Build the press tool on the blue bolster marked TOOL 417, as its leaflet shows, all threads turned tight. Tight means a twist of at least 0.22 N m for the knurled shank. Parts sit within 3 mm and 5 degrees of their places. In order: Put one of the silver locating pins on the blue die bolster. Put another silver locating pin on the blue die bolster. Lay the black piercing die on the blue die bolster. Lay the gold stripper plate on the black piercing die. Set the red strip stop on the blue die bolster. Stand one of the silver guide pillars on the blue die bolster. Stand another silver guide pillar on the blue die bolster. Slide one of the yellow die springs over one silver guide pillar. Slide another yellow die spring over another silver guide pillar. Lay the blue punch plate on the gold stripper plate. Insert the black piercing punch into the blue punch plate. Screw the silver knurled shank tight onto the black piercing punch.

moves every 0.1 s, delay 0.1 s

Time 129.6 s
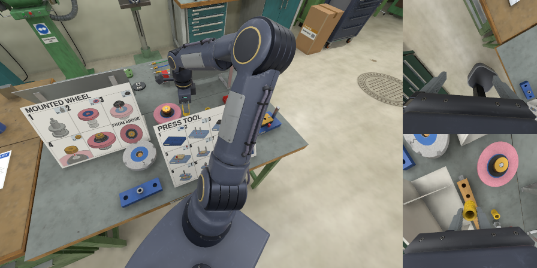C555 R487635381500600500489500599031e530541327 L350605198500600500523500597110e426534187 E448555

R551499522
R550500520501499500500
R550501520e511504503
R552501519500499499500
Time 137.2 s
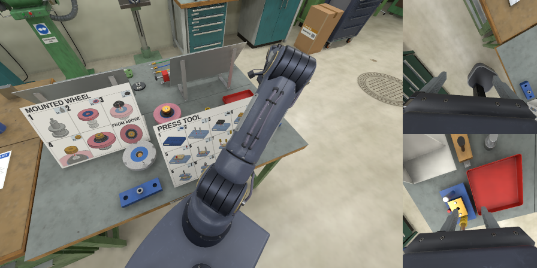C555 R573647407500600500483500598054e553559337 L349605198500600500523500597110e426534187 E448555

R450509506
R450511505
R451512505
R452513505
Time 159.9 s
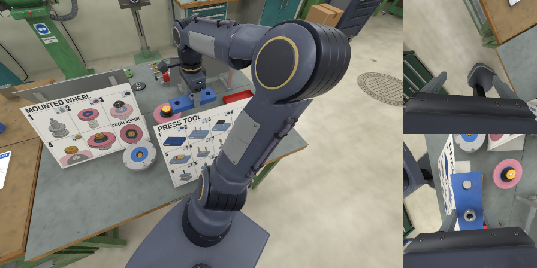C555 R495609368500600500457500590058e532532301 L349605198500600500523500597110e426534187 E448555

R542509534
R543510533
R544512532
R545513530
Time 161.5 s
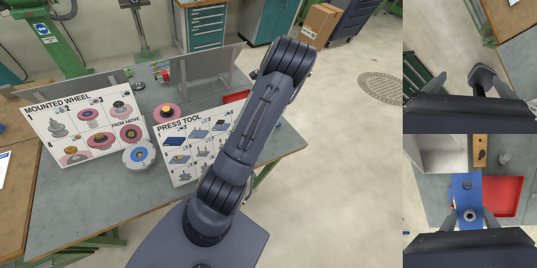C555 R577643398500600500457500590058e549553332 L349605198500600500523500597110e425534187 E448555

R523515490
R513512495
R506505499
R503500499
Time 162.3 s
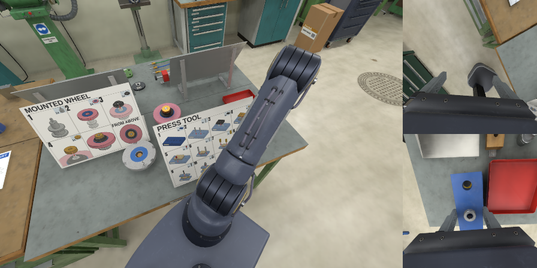C555 R587652396500600500457500590058e553557334 L349605198500600500523500597110e425534187 E448555

hold
hold
hold
R499493497
R498493497
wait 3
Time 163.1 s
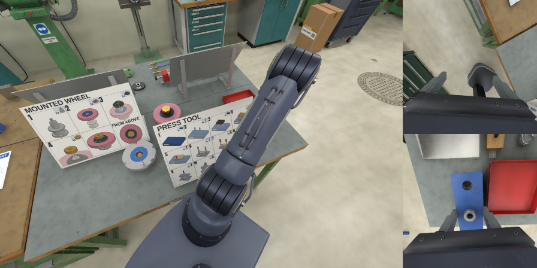C555 R586652395500600500457500590058e553557334 L349605198500600500523500597110e425534187 E448555

R500494498
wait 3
R500493498
R500492498
R500493498
R500496498
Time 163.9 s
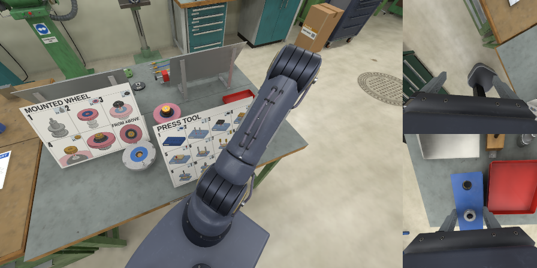C555 R586652395500600500457500590058e553557334 L349605198500600500523500597110e425534187 E448555

R500499498
R500500498
R500499498
R500499498
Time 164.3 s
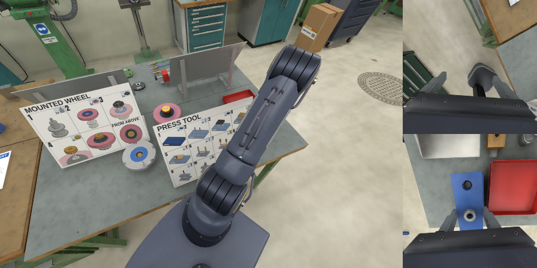C555 R587654395500600500457500590058e553557334 L349605198500600500523500597110e425534187 E448555

R500500498
R500500499
R500500499
R500499499
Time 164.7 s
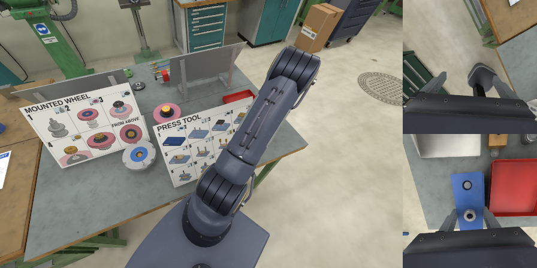C555 R587657395500600500457500590058e554558335 L349605198500600500523500597110e425534187 E448555

R500499498
R500499498
R500499498
R500500498
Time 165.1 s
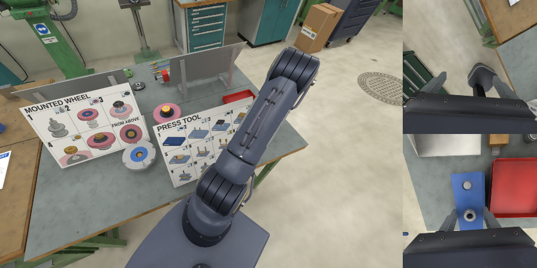C555 R587659395500600500457500590058e554559336 L349605198500600500523500597110e425534187 E448555

R499500498
R499499498
R500499499
R500499499
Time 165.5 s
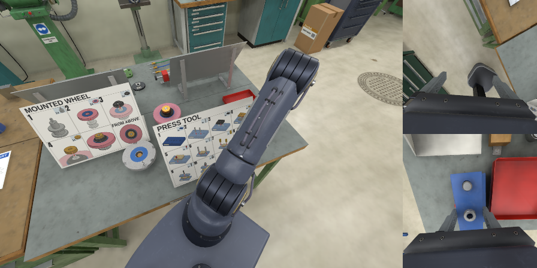C555 R586661395500600500457500590058e555560336 L349605198500600500523500597110e425534187 E448555

R500499499
R500498499
hold
R500494499
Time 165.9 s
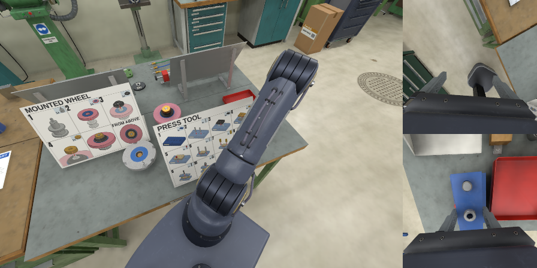C555 R587662395500600500457500590058e555561337 L349605198500600500523500597110e426534187 E448555

hold
hold
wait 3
R500499498500500500512
hold
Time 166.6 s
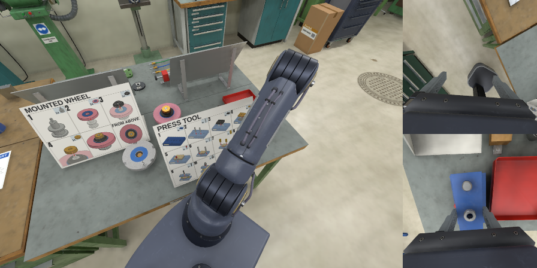C555 R587662395500600500457500590058e555561337 L349605198500600500523500597110e425534187 E448555

hold
hold
hold
hold
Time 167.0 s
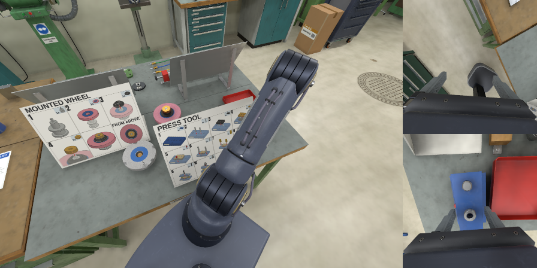C555 R587662395500600500457500590070e555561337 L349605198500600500523500597110e426534187 E448555

hold
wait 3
R500500499
hold
R500500500
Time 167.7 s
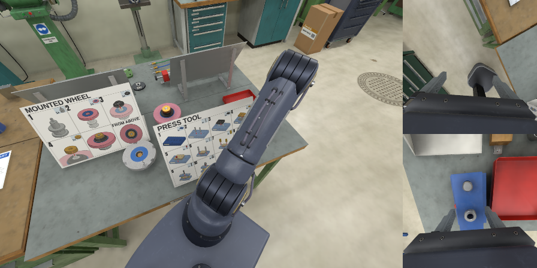C555 R587663395500600500457500590070e555561337 L349605198500600500523500597110e426534187 E448555

hold
R500499499
hold
R500497499
R500494499
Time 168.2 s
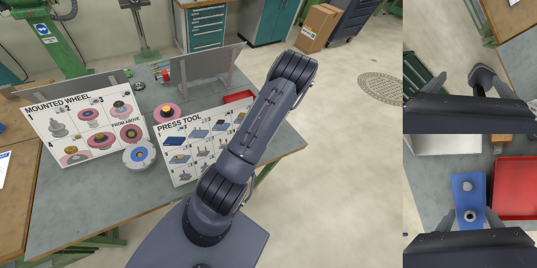C555 R587663395500600500457500590070e555561338 L349605198500600500523500597110e426534187 E448555

R500490499
R500486499
R501481499
R500478499500500500470
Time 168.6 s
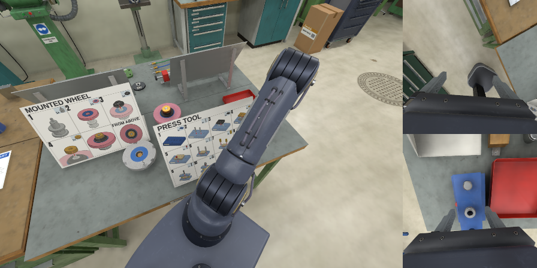C555 R587658395500600500457500590070e554560337 L349605198500600500523500597110e426534187 E448555

R494475502500501500500
R486475506500503500500
R473479511500506500500
R461487514500510500500
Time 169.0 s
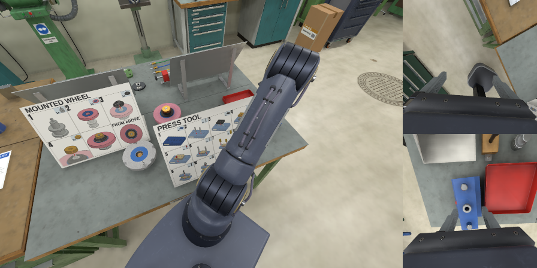C555 R581647398500600500462500592042e550555335 L349605198500600500523500597110e426534187 E448555

R453495514500512500500
R451502511500513500500
R451508506500514500500
R452511501500514500500
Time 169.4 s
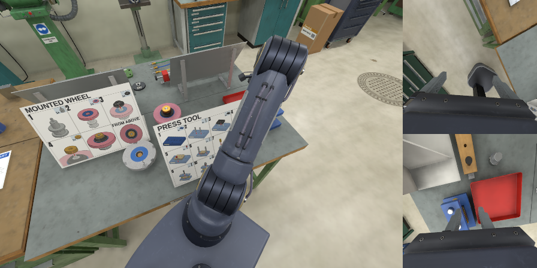C555 R560648403500600500480500598040e543552336 L349605198500600500523500597110e426534187 E448555

R454514496500515500500
R457517491500515500500
R464517488501513500500
R474515486501510500500
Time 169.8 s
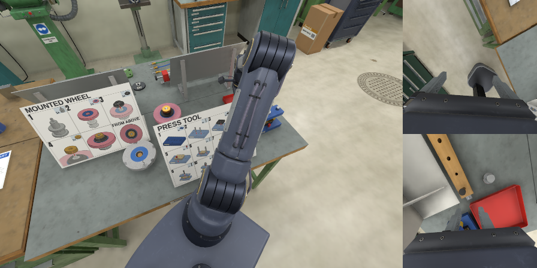C555 R543654401501600500500500600040e538551337 L349605198500600500523500597110e426534187 E448555

R483511488500507501500
R489509491500505501500
R494506494
R498504496500501500500
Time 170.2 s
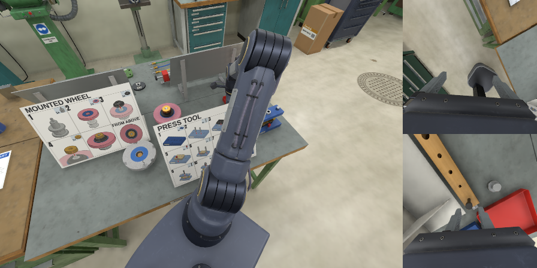C555 R536659397500600501509499600040e535550337 L349605198500600500523500597110e426534187 E448555

R500501498
R500500499
hold
hold
hold
hold
R501499499
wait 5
R501502500
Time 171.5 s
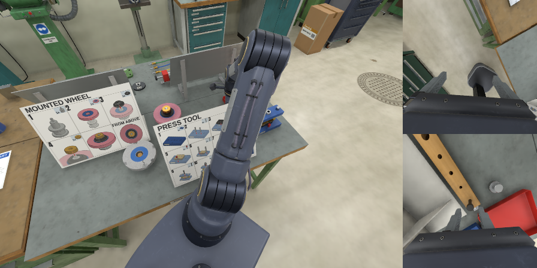C555 R535660397500600500510500600040e535550337 L349605198500600500523500597110e426534187 E448555

R501506500
R501510500
R501512499
R501510499
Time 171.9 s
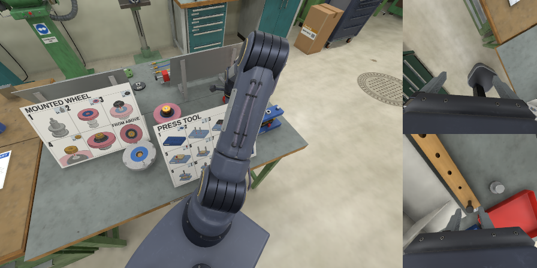C555 R535663397500600500510500600040e535551339 L349605198500600500523500597110e426534187 E448555

R501507499
hold
hold
R500499499500500500460
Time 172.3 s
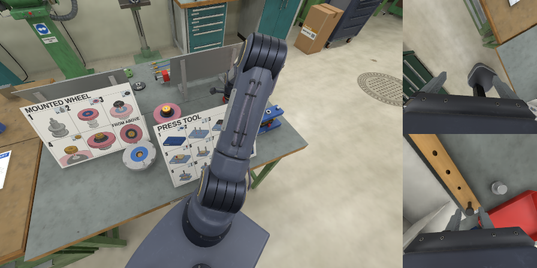C555 R536666397500600500510500600040e535553340 L349605198500600500523500597110e426534187 E448555

R500499499
hold
hold
hold
hold
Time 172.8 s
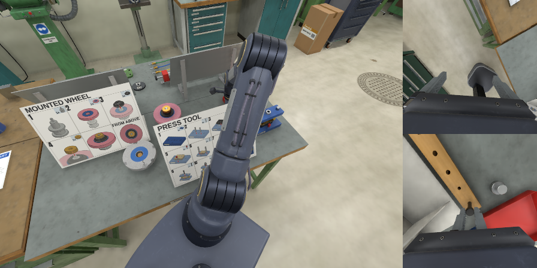C555 R536666397500600500510500600019e535553341 L349605198500600500523500597110e426534187 E448555

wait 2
R501494499
R501488499
R501481499
R501476500
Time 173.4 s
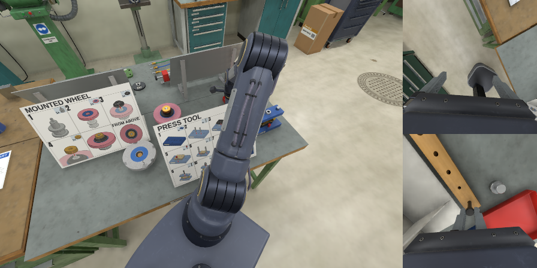C555 R536663397500600500510500600019e535551338 L349605198500600500523500597110e426534187 E448555

R506470504
R514467508
R525467514500501500500
R534468518500502500500
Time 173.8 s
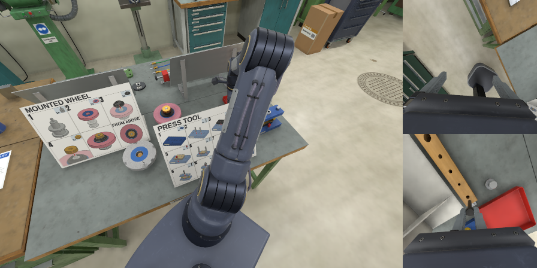C555 R538652399500600500510500600019e535548335 L349605198500600500523500597110e426534187 E448555

R541472517500503500500
R546475514500503500500
R549480507500503500500
R550485500500503500500
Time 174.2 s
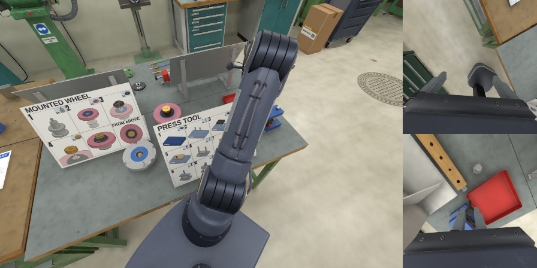C555 R555640406500600500514500599019e539550336 L349605198500600500523500597110e426534187 E448555

R549490491500503500500
R548495483501504500500
R539500478
R530503478500502499500
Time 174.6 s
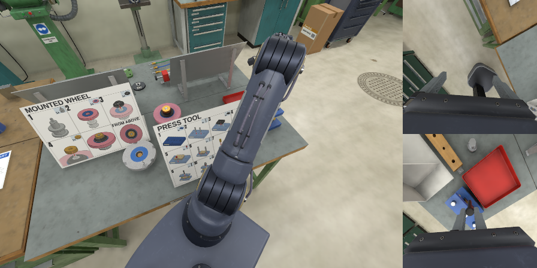C555 R576636403500600500519500598019e544553336 L349605198500600500523500597110e426534187 E448555

R521505482
R514505488
R508503493
R505502496
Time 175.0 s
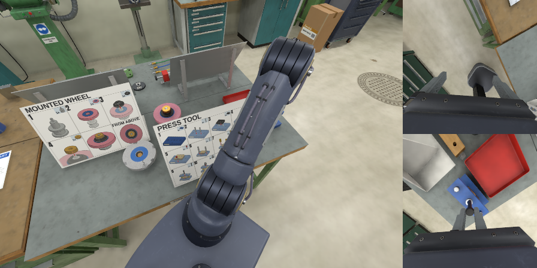C555 R586638396501600500520500598019e547552333 L349605198500600500523500597110e426534187 E448555

hold
hold
R500499499
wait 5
R501500499501501500500
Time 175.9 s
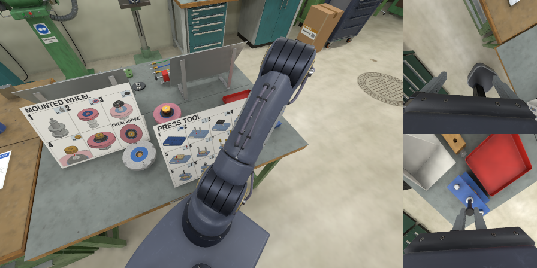C555 R587638395501600500520500598019e547552333 L349605198500600500523500597110e426534187 E448555

R501502499
R501504499
R500507499
R500509499
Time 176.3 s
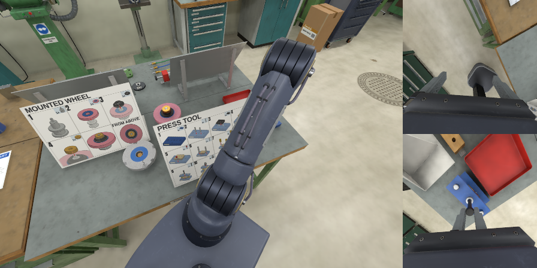C555 R587640395501600501521499598019e548552334 L349605198500600500523500597110e426534187 E448555

R500510499
R500512499
R500514499
R500515499
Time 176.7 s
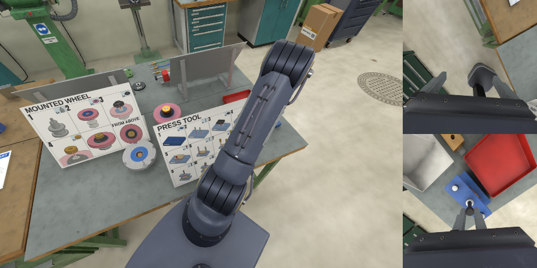C555 R587645395501600500521499598019e548554335 L349605198500600500523500597110e426534187 E448555

R500515499
R501515499
R501515499
R500512499
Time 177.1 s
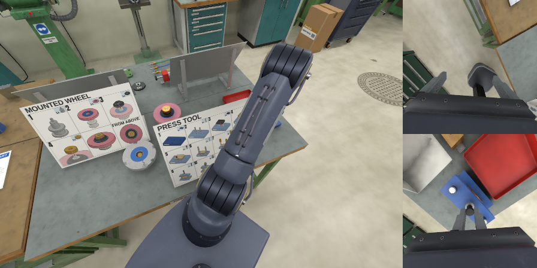C555 R587653395500600500521500598019e550556337 L349605198500600500523500597110e426534187 E448555

R500510499
R500506499
hold
hold
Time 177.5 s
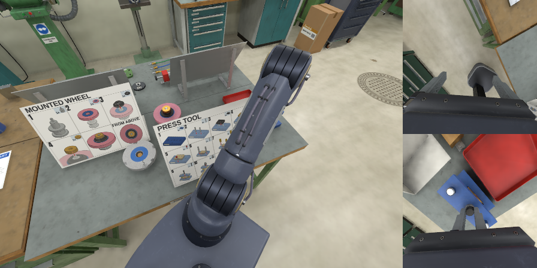C555 R587656395501600501521499598019e550558338 L349605198500600500523500597110e426534187 E448555

R501500499500500500513
hold
hold
hold
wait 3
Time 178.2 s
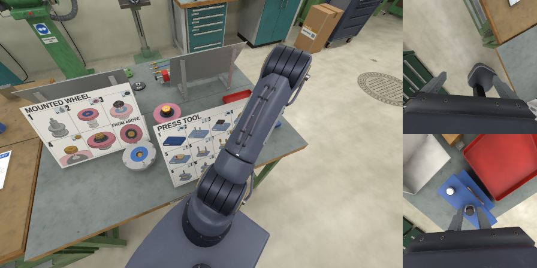C555 R587656395501600500521499598032e550558338 L349605198500600500523500597110e426534187 E448555

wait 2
R500497499
R501494499
R501490499
R500487499500500500528
R495483500
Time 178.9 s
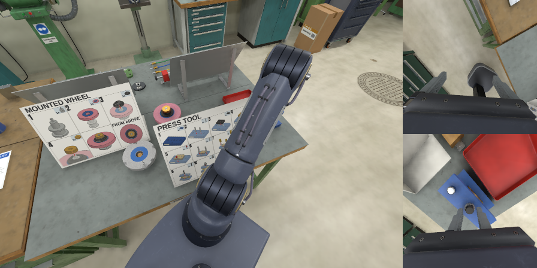C555 R588653395501600501521499598032e550557337 L349605198500600500523500597110e426534187 E448555

R489480502
R475486506
R462493510500501501500
R455502513
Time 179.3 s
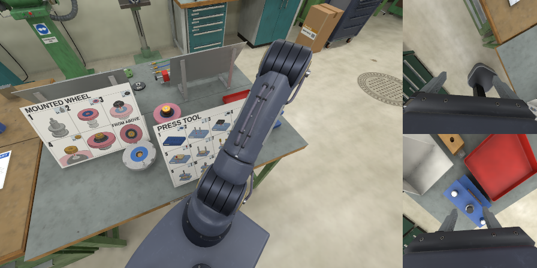C555 R580647398501600501521499598060e545553336 L349605198500600500523500597110e426534187 E448555

R453509515
R454514516
R454516516
R454518517
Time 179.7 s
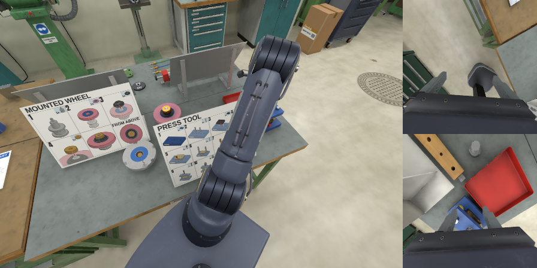C555 R560652405500600500522500598060e540554340 L349605198500600500523500597110e426534187 E448555

R457518518e490512516
R458519518500501500500
R461519518
R465517516
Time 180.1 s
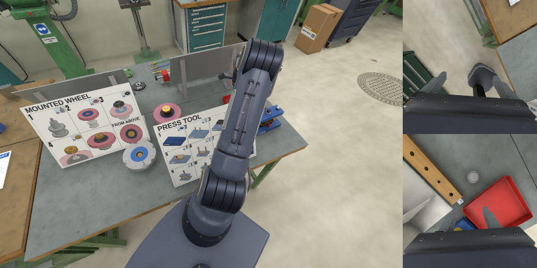C555 R543659412500600500523500597060e536559346 L349605198500600500523500597110e426534187 E448555

R472514512
R480510509
R487507506
R492504503500500501500
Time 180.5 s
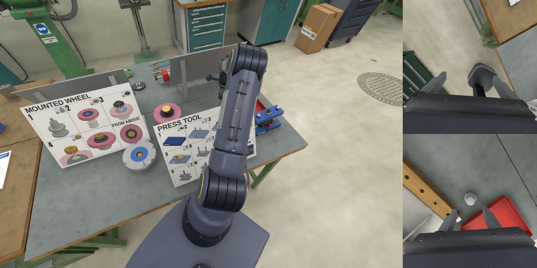C555 R530666418500600500523500597060e530565352 L349605198500600500523500597110e426534187 E448555

R496502501
R499501500
hold
R500499499
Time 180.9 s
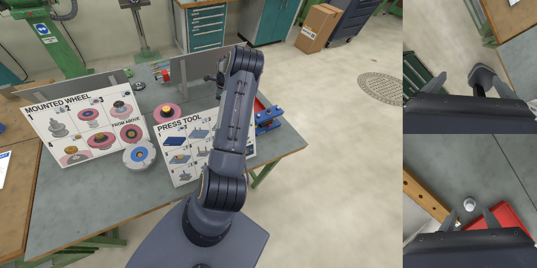C555 R528667419500600500523500597060e530566353 L349605198500600500523500597110e426534187 E448555

hold
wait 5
R501504499
R500509499
R500516499
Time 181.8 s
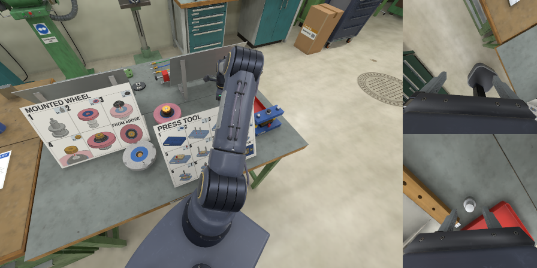C555 R528669419500600500523500597060e530566353 L349605198500600500523500597110e426534187 E448555

R500522499
R501524499
R501523499
R500517499
